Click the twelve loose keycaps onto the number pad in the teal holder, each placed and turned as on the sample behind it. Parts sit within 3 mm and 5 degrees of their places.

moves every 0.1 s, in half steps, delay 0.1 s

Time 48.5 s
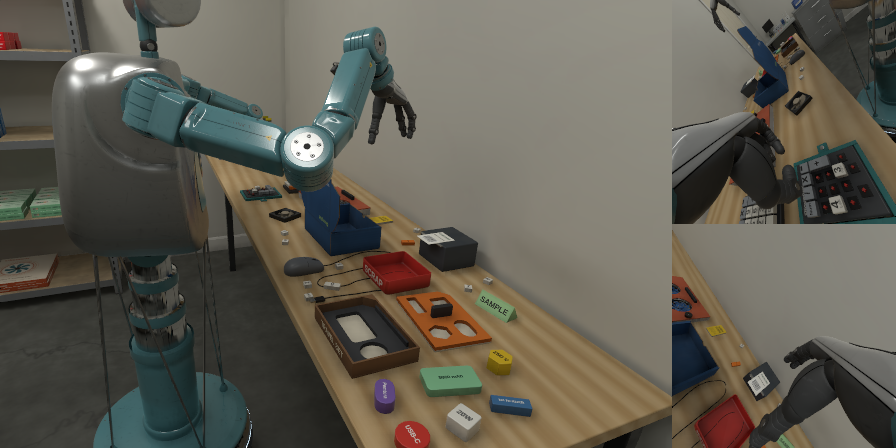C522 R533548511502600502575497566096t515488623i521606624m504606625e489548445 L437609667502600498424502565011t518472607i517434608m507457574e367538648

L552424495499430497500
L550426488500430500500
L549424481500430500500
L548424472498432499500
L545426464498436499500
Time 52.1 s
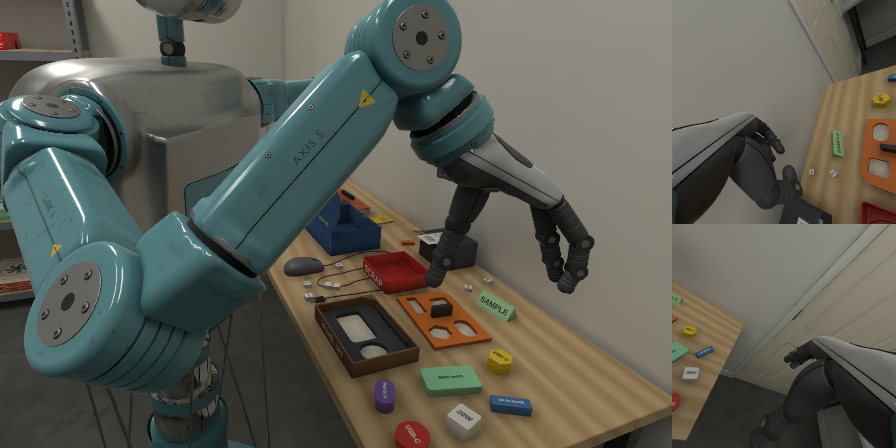C522 R540548343503600500600497503096t515488623i521606624m504606625e464548320 L573572499503600499406504533012t518472607i517434608m507457574e495529557

hold
hold
hold
hold
hold
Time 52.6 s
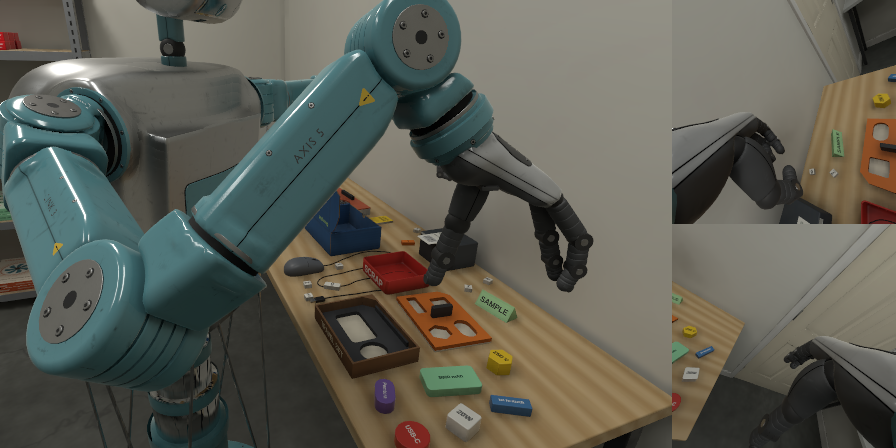C522 R540549343503600500600497503096t515488623i521606624m504606625e464548320 L573572498503600499406504533012t518472607i517434608m507457574e496529557

L507494494
L517494485500496500500
L535520473500484500500
L552554468500468500500
L563586472500452500500
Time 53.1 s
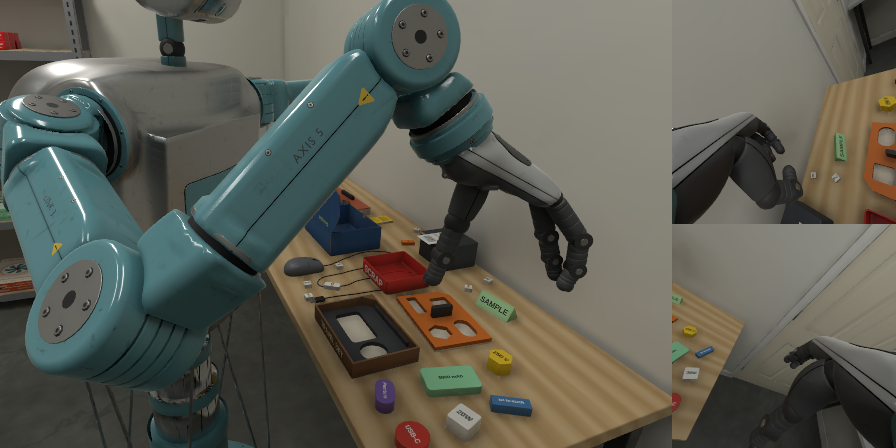C522 R539548343503600500600497503096t515488623i521606624m504606625e464548320 L578575494503600499403503525012t518472607i517434608m507457574e503530551

L567606484500440500500
L565614501501434498500
L559616515501430498500e554542427
L552618530501430498500e546546426
L546618541501432498500e538552423
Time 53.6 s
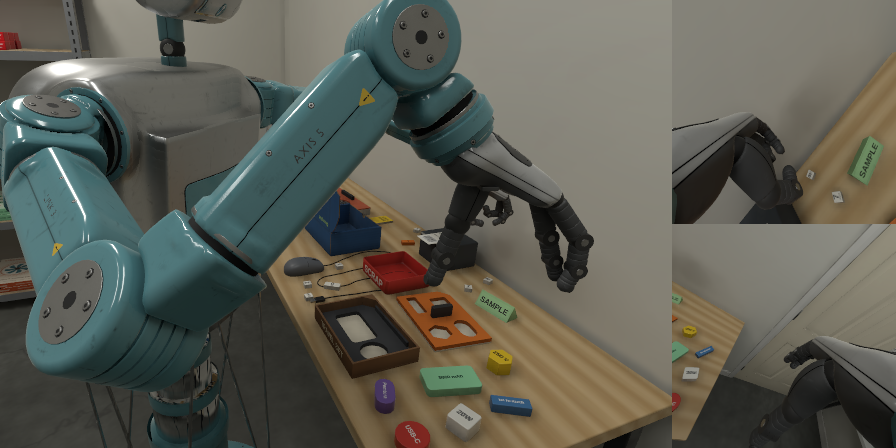C522 R540549343503600500600497503096t515488623i521606624m504606625e464548320 L595603494502600501405502469012t518472607i517434608m507457574e519541533

L534612542501442498500
L526598537501454498500
L515572526501470498500
L507546514501484498500
L501524507
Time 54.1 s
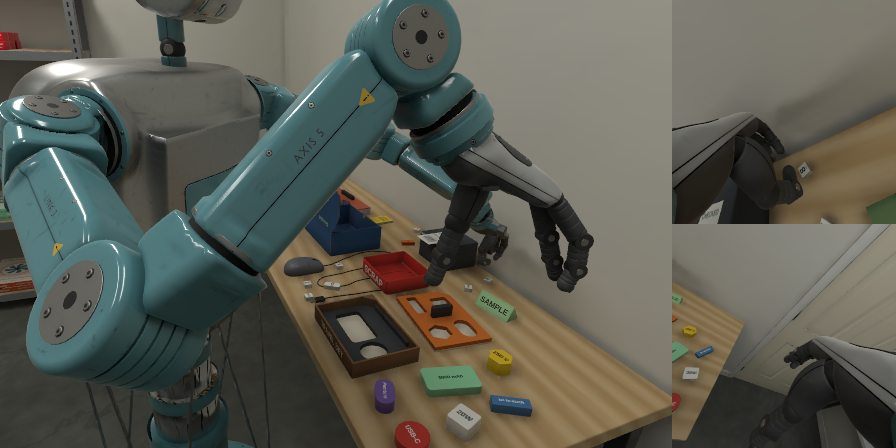C522 R540549343503600500600497503096t515488623i521606624m504606625e464548320 L602628502502600502426503433012t518472607i517434608m507457574e523553517

L501510503
hold
hold
hold
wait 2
L499500502
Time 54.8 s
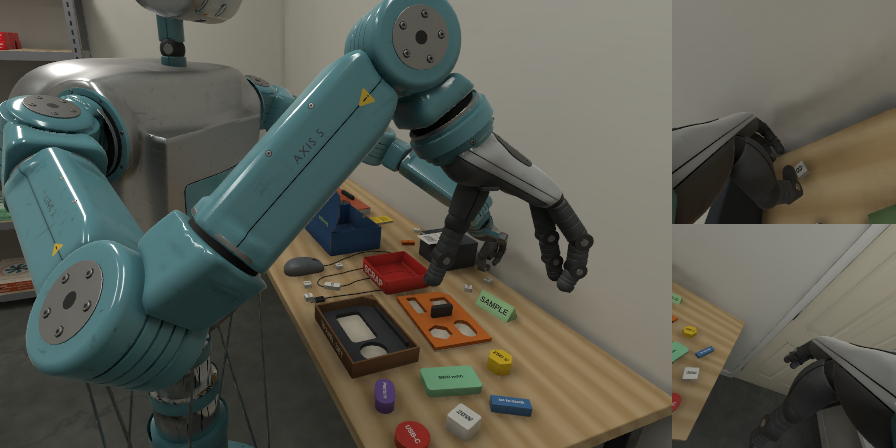C522 R540549343503600500600497503096t515488623i521606624m504606625e464548320 L603630503502600503427504432012t518472607i517434608m507457574e523553517

hold
L499500502
hold
hold
L500516500
L500530500
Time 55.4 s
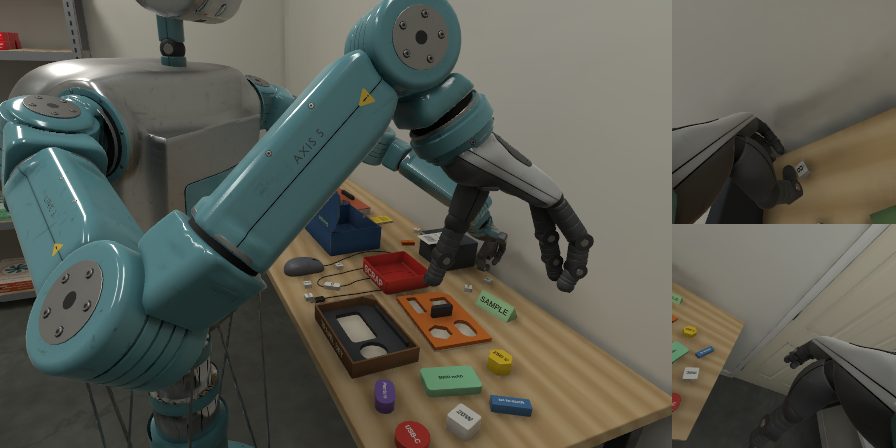C522 R540549343503600500600497503096t515488623i521606624m504606625e464548320 L602630503502600503427504432012t518472607i517434608m507457574e523554516

L500536500
L501534498
L501526498
L500516500
L500508500
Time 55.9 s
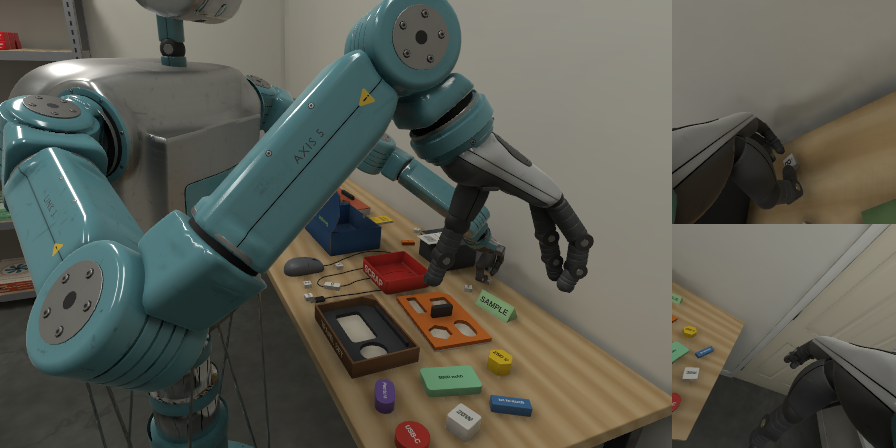C522 R540549343503600500600497503096t515488623i521606624m504606625e464548320 L602638503502600503427503432012t518472607i517434608m507457574e523558512

L500504500t500497500i500503500
L500502500t500495500i501505500
L500502500i501505500
L500502500i501505500
Li500503500
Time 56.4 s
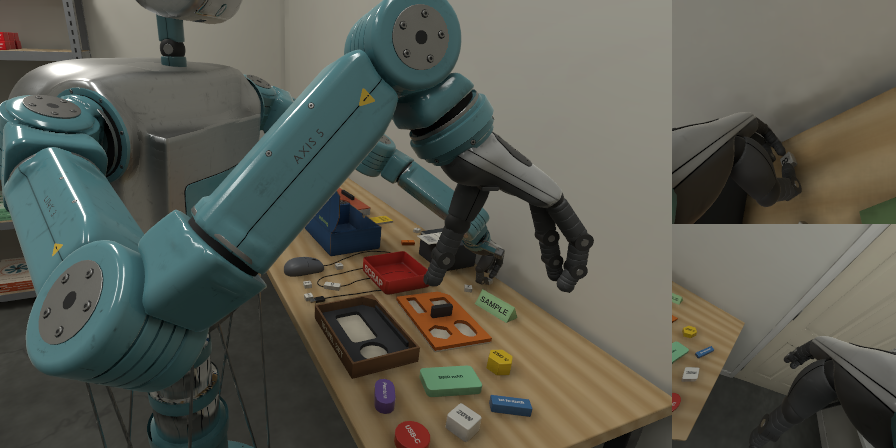C522 R540549343503600500600497503096t515488623i521606624m504606625e464548320 L602639503502600503427504432006t518468607i518439608m507457574e523559512

Lt500501499i500502499
Lt500498498i500503498m500500498
Lt501496497i501505497m500500497
Lm500500497
Lt500495497i501507497m500500497e491518501
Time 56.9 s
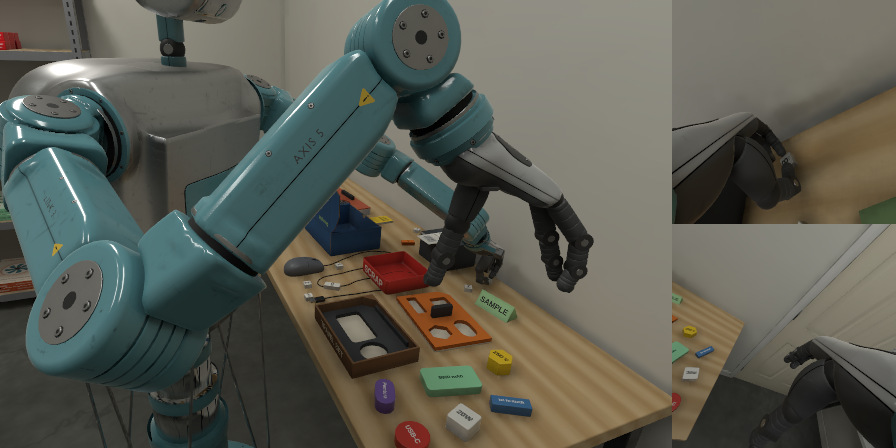C522 R539549343503600500600497503096t515488623i521606624m504606625e464548320 L602639503502600503427504432006t518469606i518439608m507457571e523559512

Lm500500497e486528503
Lm500500497e485530500
Le486528498
Lm500500497e486526497
Le487526495
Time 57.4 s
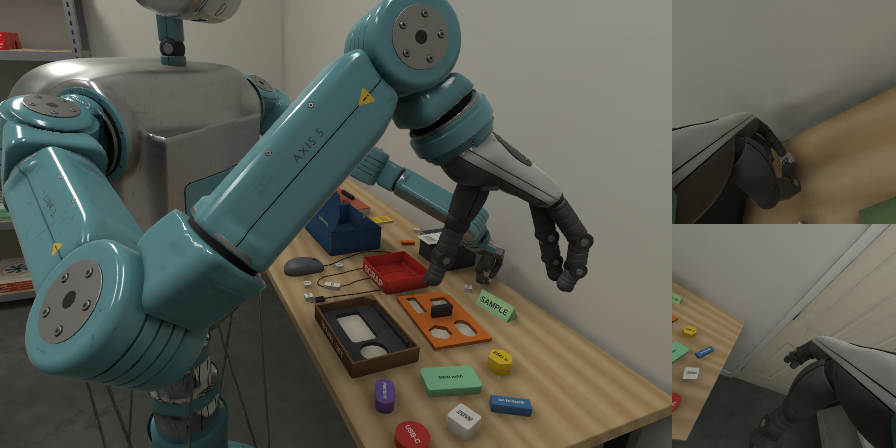C522 R540549343503600500600497503096t515488623i521606624m504606625e464548320 L602639503502600503427503432006t518468606i518439608m507457567e519566511

Lm500500497e486526492
Le487526490
Le486526488
Lm500499499e486526486
Le488524482
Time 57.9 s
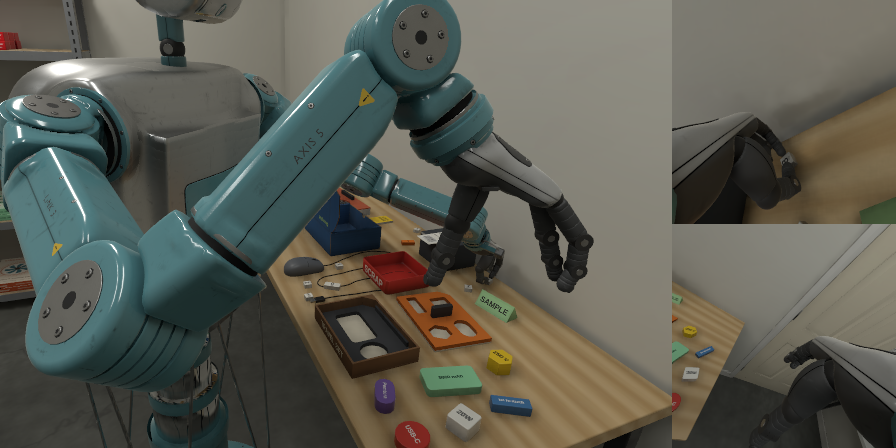C522 R540549343503600500600497503096t515488623i521606624m504606625e464548320 L602639503502600502427503432006t518468606i518439608m507456564e516573509

Le487522479
Le488522478
Le488520476
Le489520474
hold
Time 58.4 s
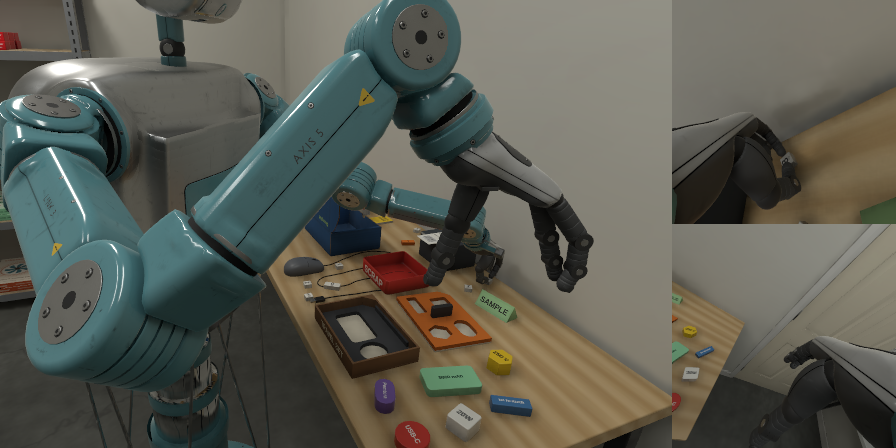C522 R540549343503600500600497503096t515488623i521606624m504606625e464548320 L603639503502600502427503432006t518468606i518439608m507456563e513579503

R501504503 L498498499
R502506505 L498486499
R502506505 L496470498
R501504503500498500500 L490440498
L482406497
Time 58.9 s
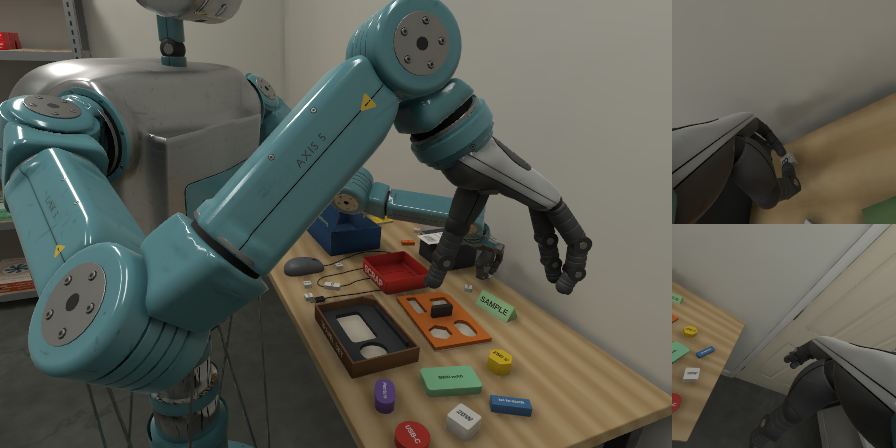C522 R540550344503600500600497504096t515488623i521606624m504606625e464549320 L601630503503600503427504432006t518468606i518439608m507456563e511580505

L474380496500508500500
L462372497501524503500
L452372502503540503500
L443374507503552503500
L433380509503562503500e477472588
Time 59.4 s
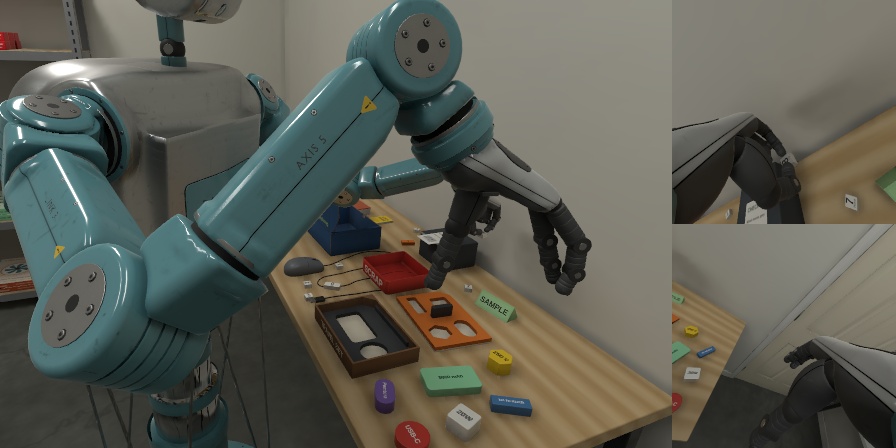C522 R540550344503600500600497504096t515488623i521606624m504606625e464549320 L590600503503600504411504454006t518468606i518439608m507456563e506579520

L425388514503568503500
R499500502 L415396521503570503500
L409404525501572503500
L405414530501574503500
L400422537502574501500
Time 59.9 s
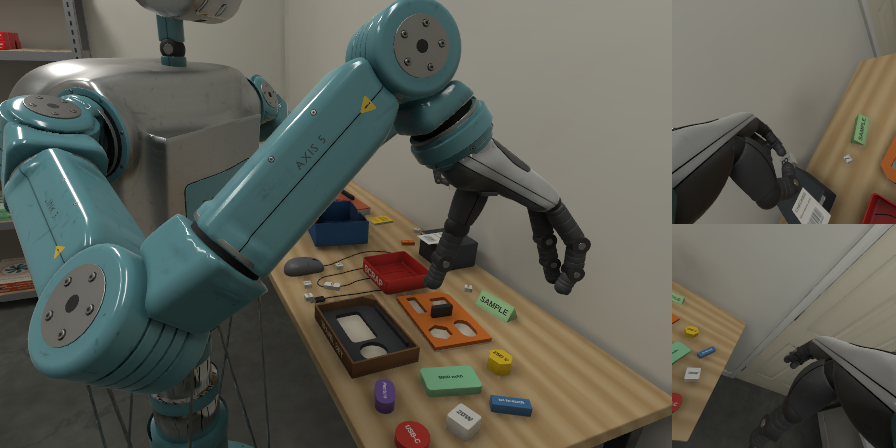C522 R540550344503600500600497504096t515488623i521606624m504606625e464549320 L568573509505600504401504516006t518468606i518439608m507456563e495570543

L396428542502572501500e443470561
L391434548499570502500e438468557
L387440553499568502500e436468551
L384446556499566502500t499495498m500499499e437470543
L383454558498558504500e439476533
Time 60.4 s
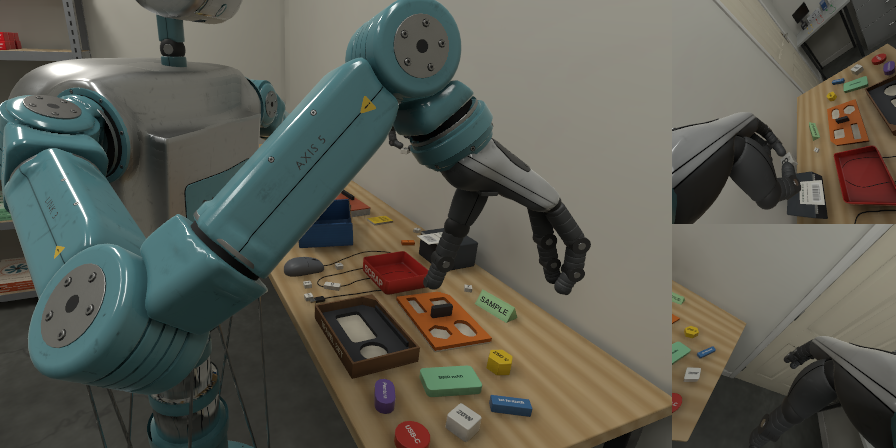C522 R540550344503600500600497504096t515488623i521606624m504606625e464549320 L539556521508600502430504571006t518468607i518439608m507455563e478563557

L382462561498548506500e437482526
L381472563498534506500e428490522
L380482565e410492519
L378496564498502506500e380492513
L378510564498498506500e354488502
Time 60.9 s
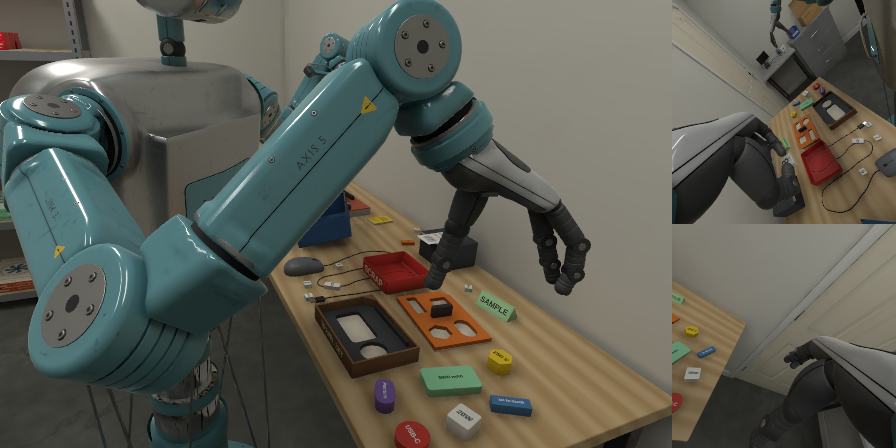C522 R540550344503600500600497504096t515488623i521606624m504606625e464549320 L507550537505600499450504586006t517468607i518439608m507455562e456561562

L381528563498496506500e346490484
L387548559e353500463
L397572551498496504500e356500445
L412592541e373500435
L428606533499498502500e398504432
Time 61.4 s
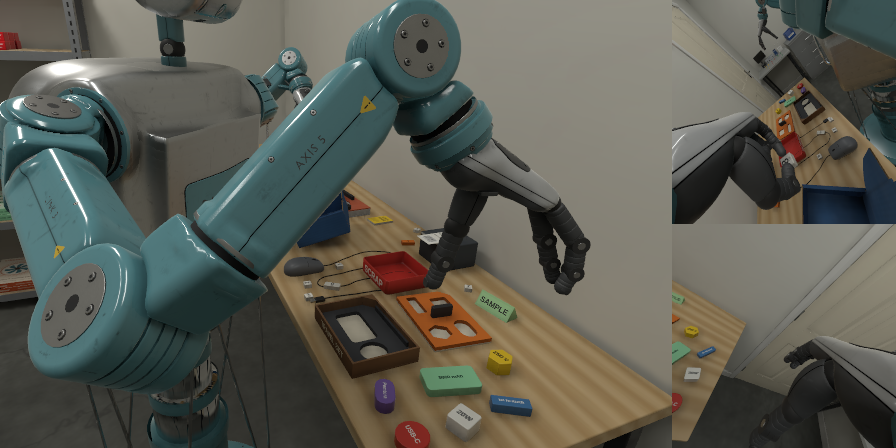C522 R540550344503600500600497504096t515488623i521606624m504606625e464549320 L478566551503600497447504585006t517469607i518439608m507455562e418561550

L444620525499498502500e432524433
L459628520e453530440
L471632514502498501500e469528448
L481628509e483532456
L489616506
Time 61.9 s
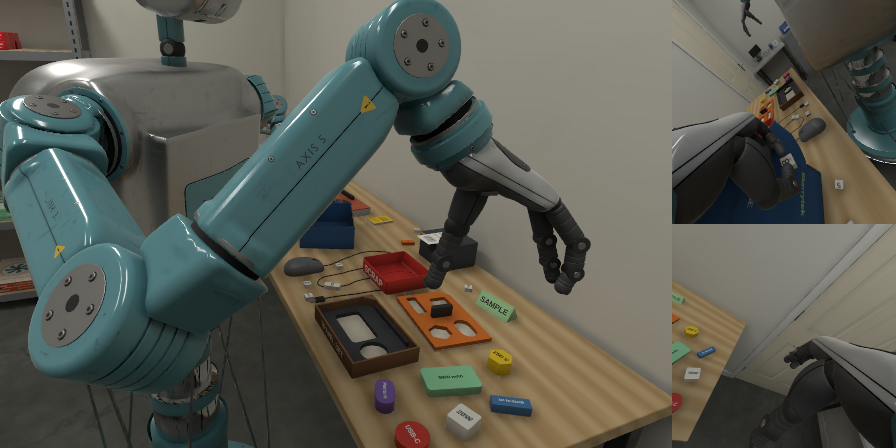C522 R540550344503600500600497504096t515488623i521606624m504606625e464549320 L468600556502600497445504584006t517469607i518440608m507455562e406568535

L497592503
L499562502
L499534502
hold
hold
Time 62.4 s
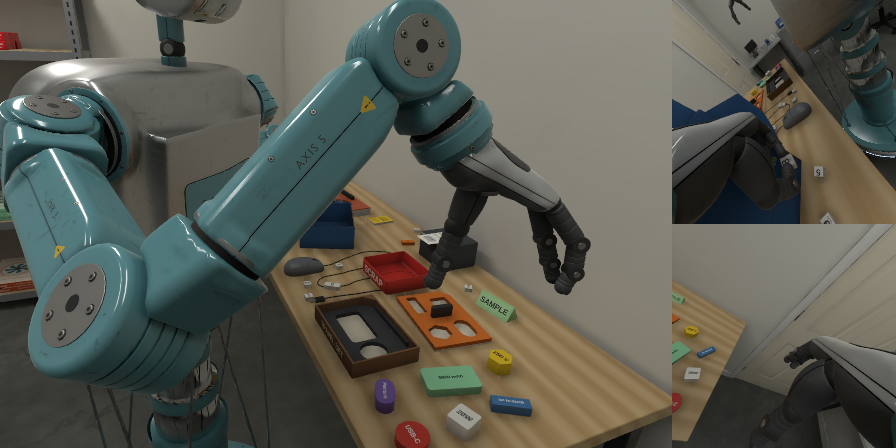C522 R540550344503600500600497504096t515488623i521606624m504606625e464549320 L467615557502600497445504584006t517469607i518440608m507455562e407573531

hold
hold
B499501500
B496504499
L500500500 B490510496
B483517493
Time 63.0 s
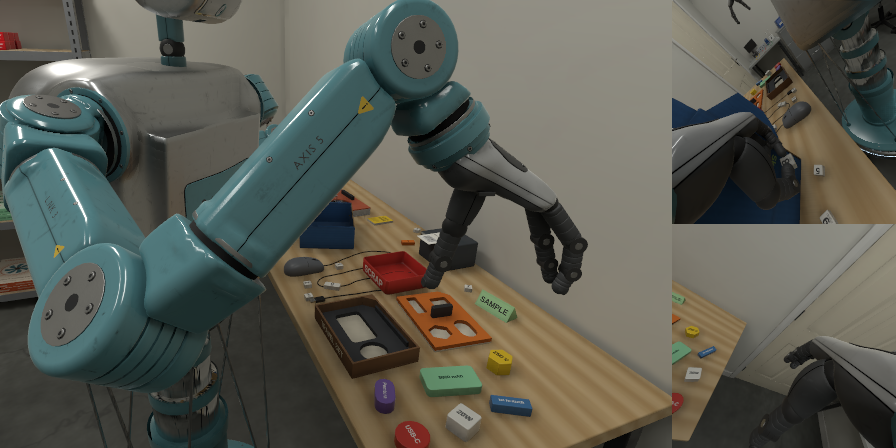C522 R538550345503600501600497503096t515488623i521606624m504606625e462549323 L466615559502600498446503584006t517469607i518440608m507455562e406573534

B476525491
B469531489
B464536487
B461540485
B458544484
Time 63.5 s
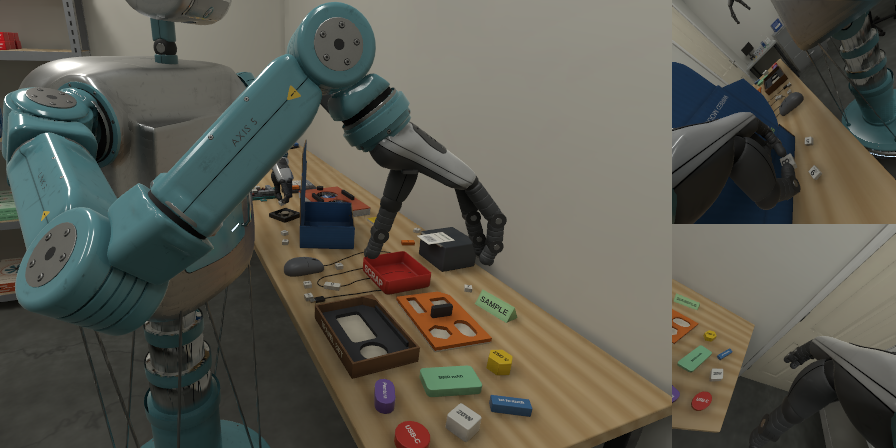C522 R522550363503600500600497499096t515488623i521606624m504606625e445549344 L461615580502600497450503586006t517469607i518440608m507455562e399573557

B455546483
B454547483
B455547483
B457545484
B459542485
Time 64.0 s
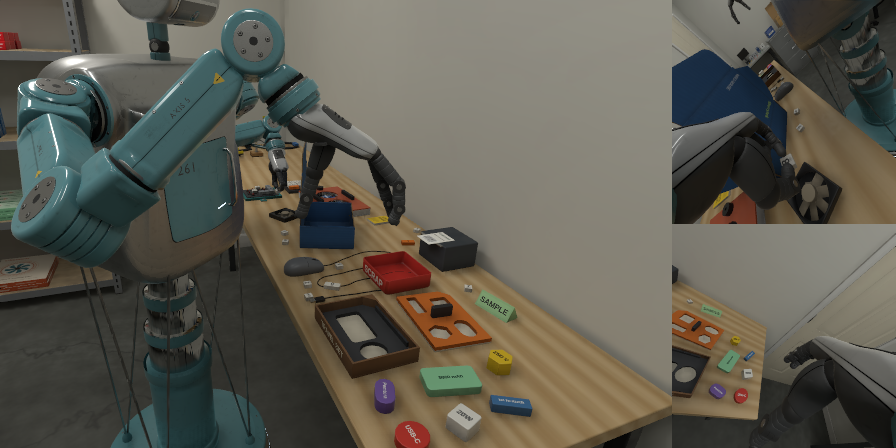C522 R500550393503600500600497491096t515488623i521606624m504606625e423549375 L454615613502600497456503590006t517469607i518440608m507455562e392573592

B462539486
B466534487
B472528489
B478522492
B485516494
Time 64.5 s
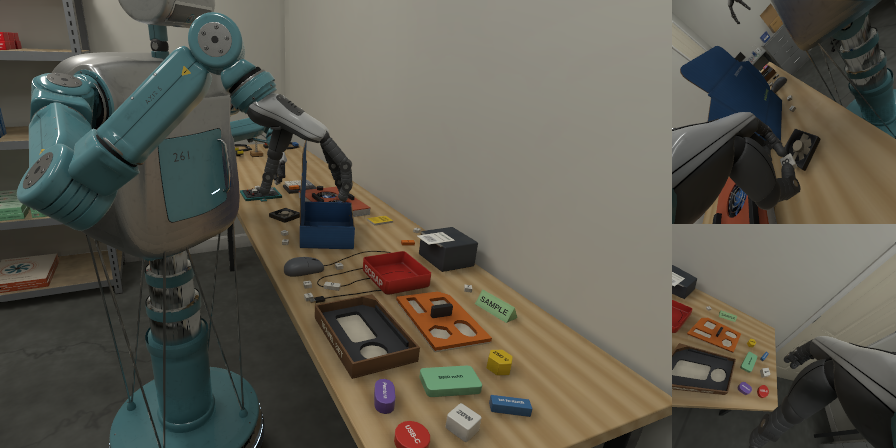C522 R488550409503600500599497487096t515488623i521606624m504606625e409549398 L451615631502600497460504591006t517469607i518440608m507455562e388573616

B492509497
hold
hold
hold
hold
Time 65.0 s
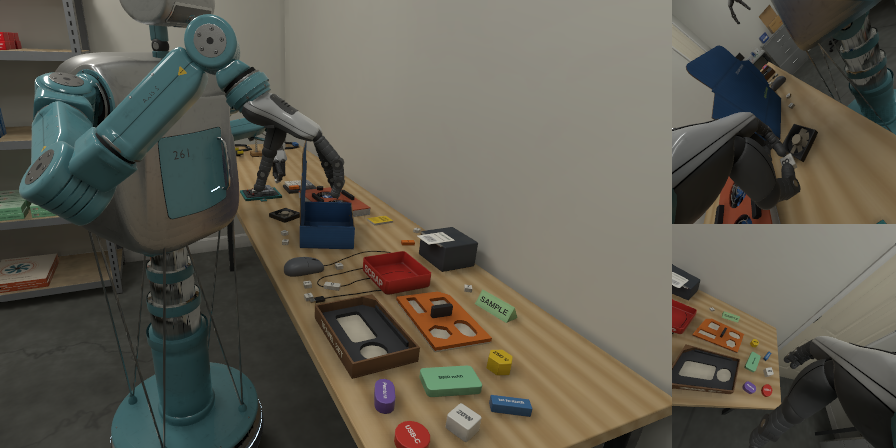C522 R487550411503600500599497487096t515488623i521606624m504606625e408549401 L451615633502600497460503592006t517469607i518440608m507455562e388573618

hold
hold
hold
L497494507
L490488520
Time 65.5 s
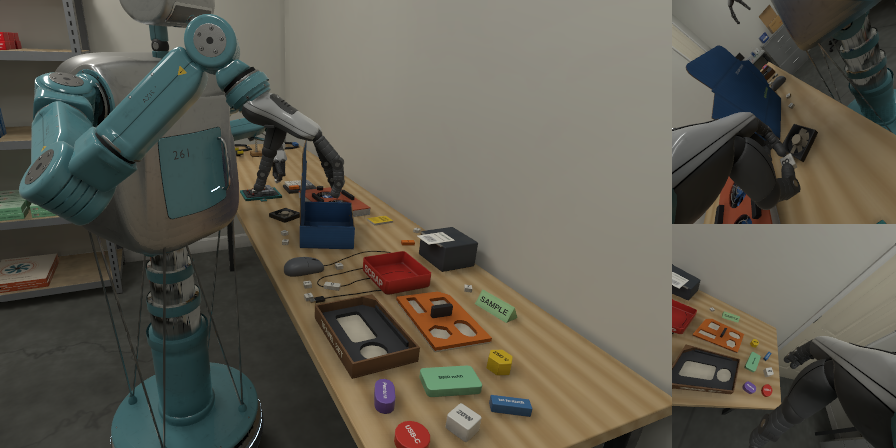C522 R487550411503600500599497487096t515488623i521606624m504606625e408549401 L451614634502600497460503592006t517469607i518440608m507455562e387573619

L478492543
L468502567
L459514585500502500500
L454524596
L453532598502502501500
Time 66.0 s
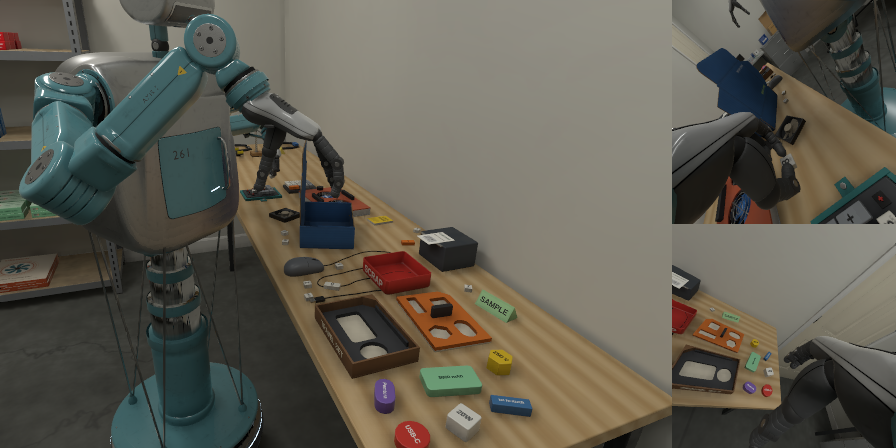C522 R487550411503600500599497487096t515488623i521606624m504606625e408549401 L440617655502600496461504592006t517469607i518440608m507455562e390568625

L455540594502502501500
L460550581501502503500
L469554565501502503500
L481546540
L491534518
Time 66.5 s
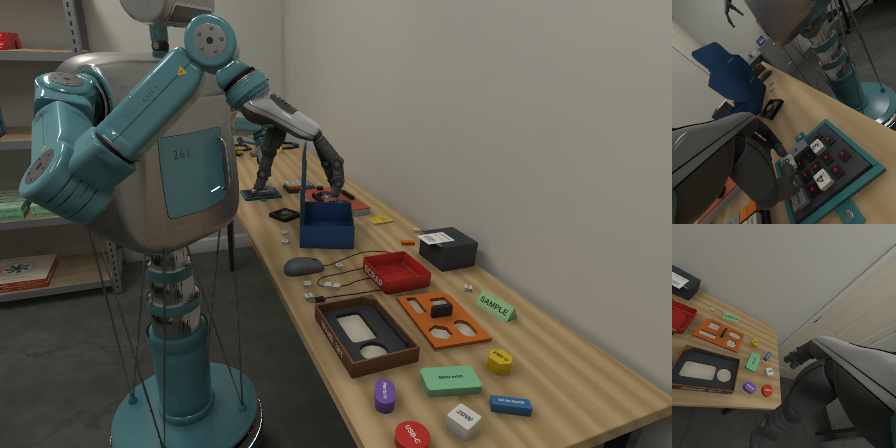C522 R487550412503600500599497487096t515488623i521606624m504606625e408549401 L433628671502600496462505592006t517469607i518440608m507455562e403564634

L496520505
L499508502
L502504501
hold
hold
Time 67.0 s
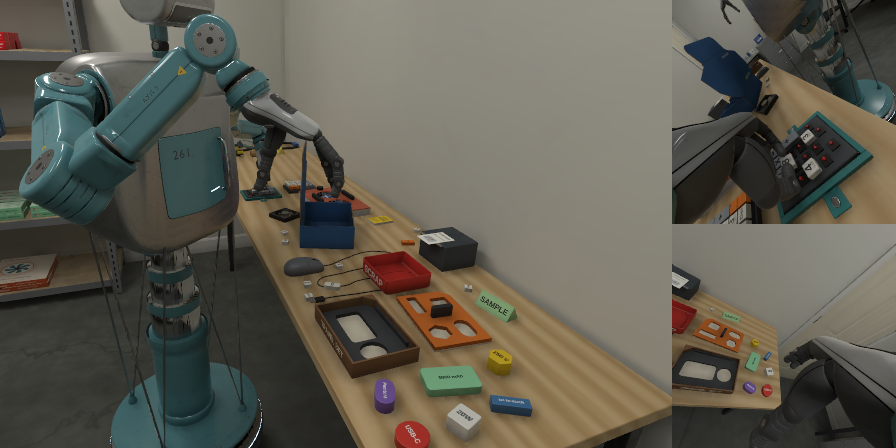C522 R487550411503600500599497487096t515488623i521606624m504606625e408549401 L432631672501600497462504593006t517469607i518440608m507455562e405565635

hold
hold
hold
L499500497
hold
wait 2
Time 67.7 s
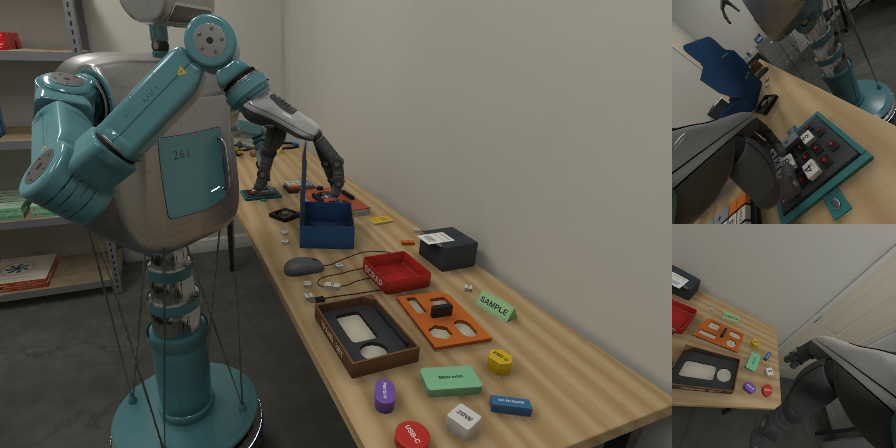C522 R487550411503600500599497487096t515488623i521606624m504606625e408549401 L432631671501600497462503593006t517469607i518440608m507455562e404565634

L498506499502504494500
L496512498505508489500
L498514499
L500514500502502496500
L500512500
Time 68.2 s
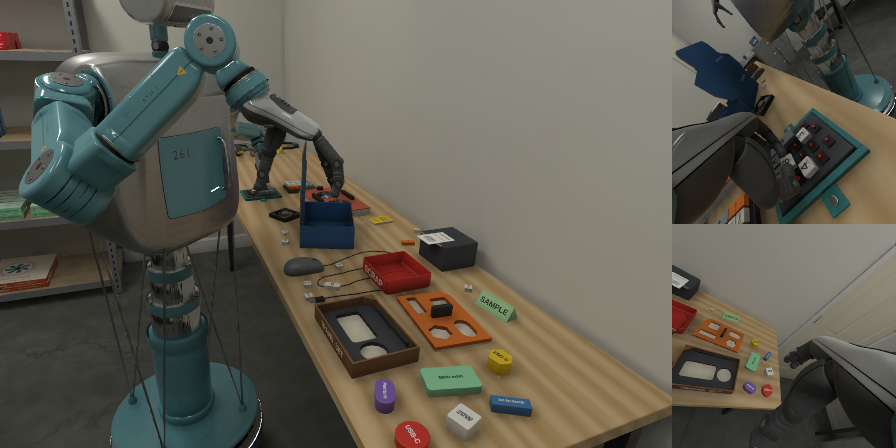C522 R487550411503600500599497487096t515488623i521606624m504606625e408549401 L432633671506600499466503594006t517469607i518440608m507455562e404566634

L500508500t501496498i501505498
L500506500t500499499i500502499
L500504500t500501500i500499500
Lt500502500
Lt500503500i500498500
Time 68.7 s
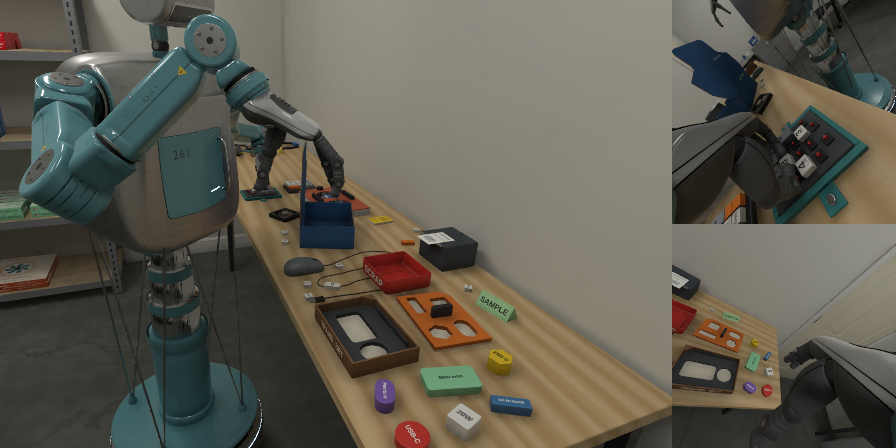C522 R487550411503600500599497487096t515488623i521606624m504606625e408549401 L432635671506600499466503594008t517469607i518439608m507455562e404567633

L500492500t500503500i500497500
L500484500499500502500t500497500i500500499m499502512
L503488499498500506500t500496499i500503499m499502511
L506496500496500509500t500498499i500501500m500501509
L506500500497500507500t500499499i500501500
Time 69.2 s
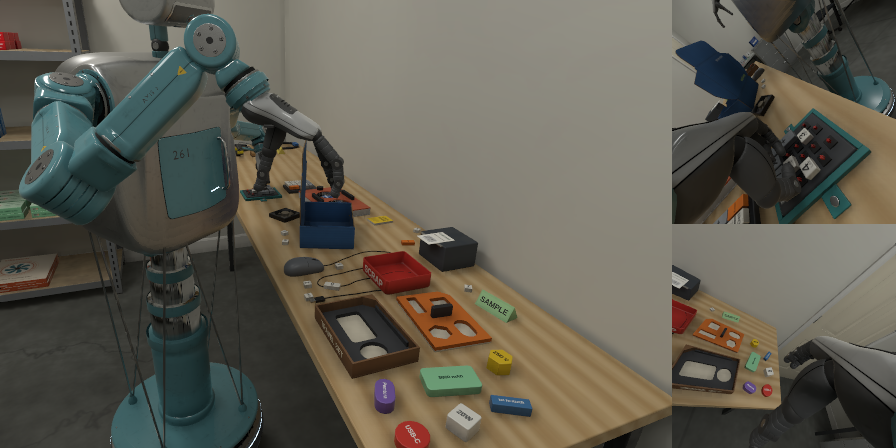C522 R487550411503600500599497487096t515488623i521606624m504606625e408549401 L433633671502600497466503594006t518468606i518438608m506457573e405566634

Lt500497499i500503499m500499499
Lt500501500i500501500m500499500
Lt500500501i500499501m500500501
Lt500503501i499496501
L499502502500496500500t500503500i499496500
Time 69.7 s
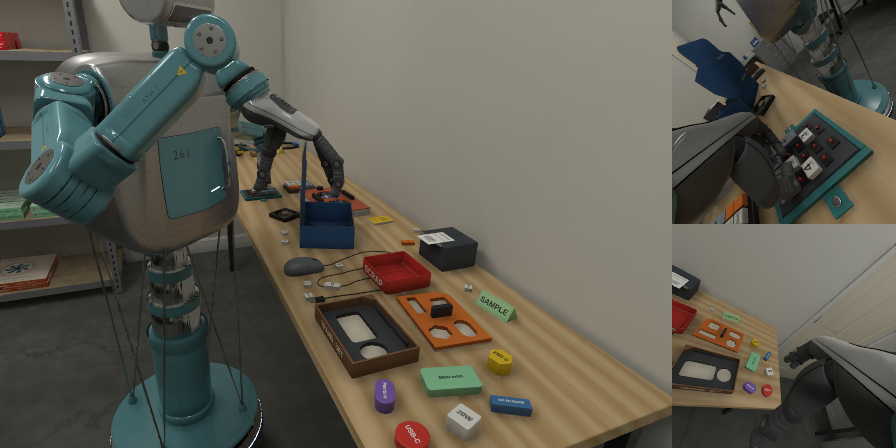C522 R487550411503600500599497487096t515488623i521606624m504606625e408549401 L433633671501600497466503594007t517469606i518437608m506457574e406566635

L497502503500492500500t500503500
L497504503
L499504502i500499500
L502506501
L500508500
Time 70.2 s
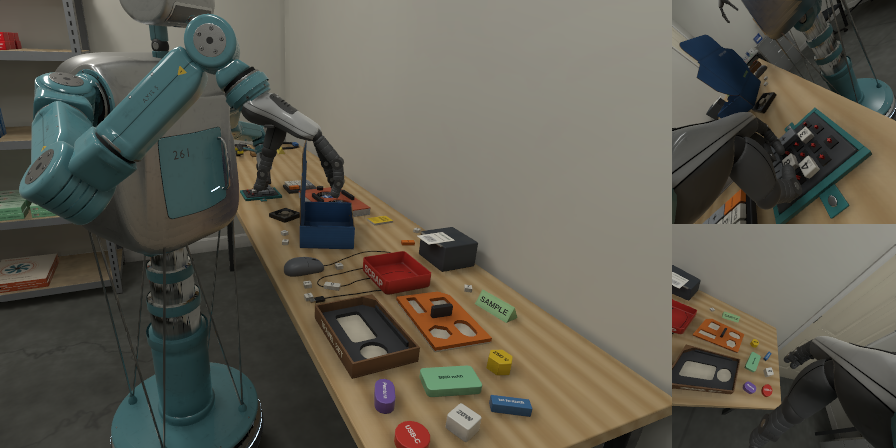C522 R487550411503600500599497487096t515488623i521606624m504606625e408549401 L432634672501600497463503593010t517471606i518435608m506457574e406566635

L500508500
L500506500
hold
hold
Lt500497500i500503500
Lt500495500i500505500
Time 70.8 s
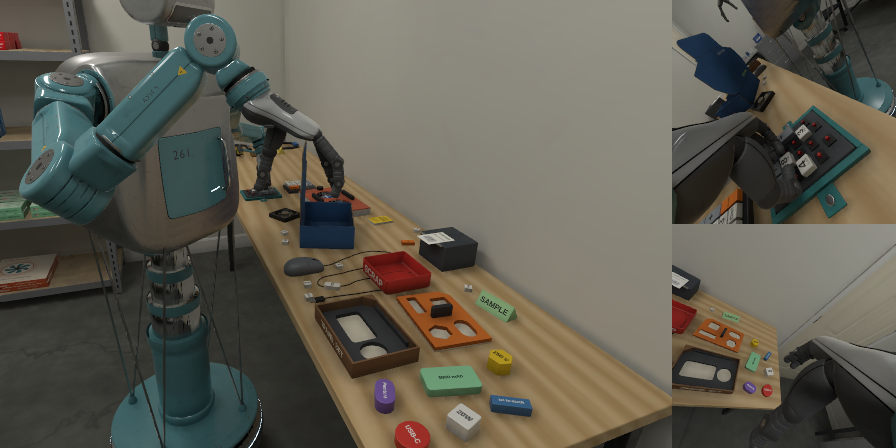C522 R487550411503600500599497487096t515488623i521606624m504606625e408549401 L432635672501600497463503593010t517471606i518435608m506457574e407566635

Li501505500
Li501505500
Lt500501499i500502499
Lt500499498i500503497m500500498
Lt501496497i501505496m500500497
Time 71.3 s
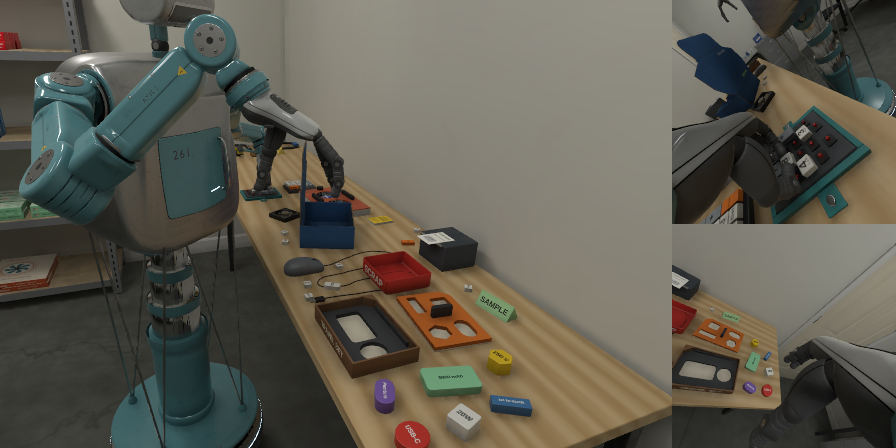C522 R487550411503600500599497487096t515488623i521606624m504606625e408549401 L432635672501600497463503593006t517468606i518439608m506457574e407566635

Lm500500497
Lt500495498i501506498m500500497
Lm500500497
Lm500500497
Lm500500497
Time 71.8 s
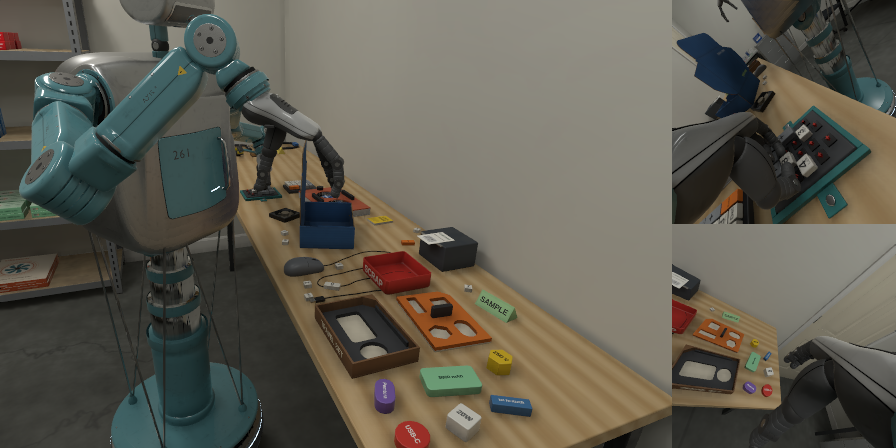C522 R487550411503600500599497487096t515488623i521606624m504606625e408549401 L432635672501600497463503593005t518468606i518439608m506457569e407566635

hold
Lm500500497
hold
hold
L500502500500496500500m500499498
L500500500500492500500t500496498i501505498
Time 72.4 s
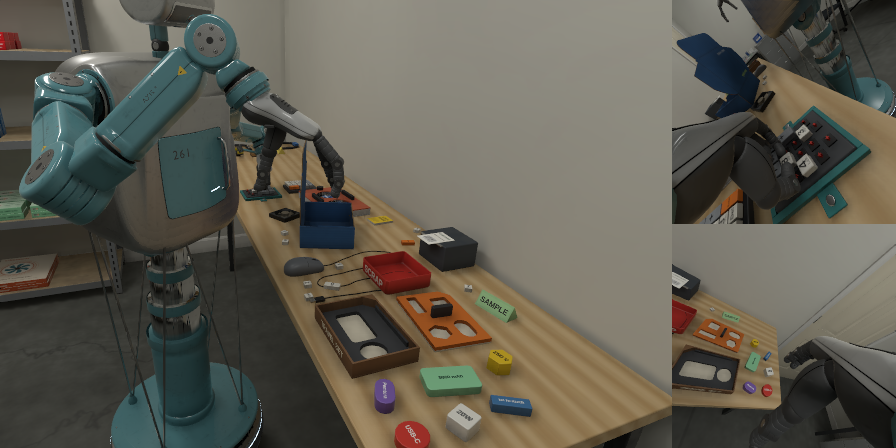C522 R487550411503600500599497487096t515488623i521606624m504606625e408549401 L432635672501600497461503592006t518468606i518439608m507456564e406566635

Lt500499499i500502499m500500501
Lt500501500i500499500
Lt500502500
L500498500t500503500i500498500
L500490500i500497500m500500501
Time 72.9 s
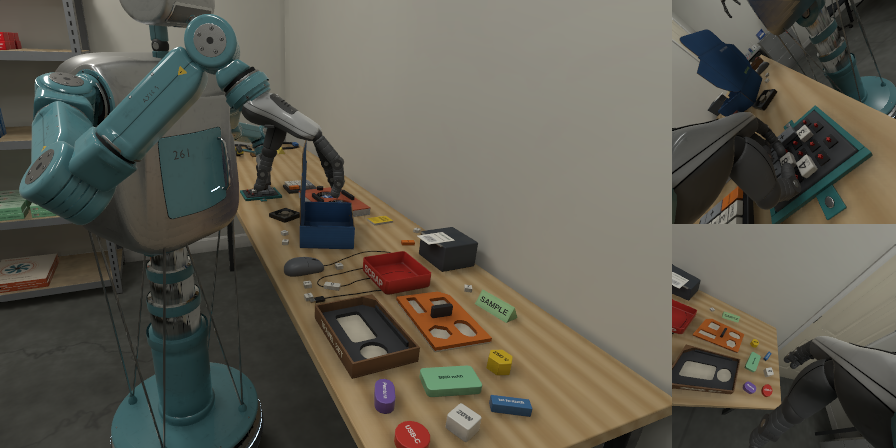C522 R487550411503600500599497487096t515488623i521606624m504606625e408549401 L432635672501600497459503591008t518470606i518437608m507456565e406567634

L500486500t500498501i500501500m500500509
L502490501t500497500i500503499m500500508
Lt500498500i500502500m500500506
Lt500499499i500501499
Lt500497499i500503499m500500499
